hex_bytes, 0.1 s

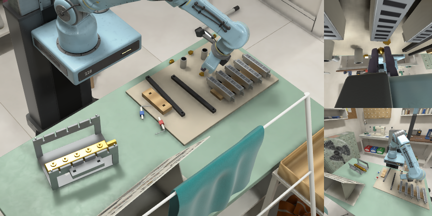R 195 1324 1361, -40 90 19, -43 0 -90, 13. Camera 1369, 2 75 66, 100 -3 0

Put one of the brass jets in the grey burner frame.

77691D8127608ED653FFF
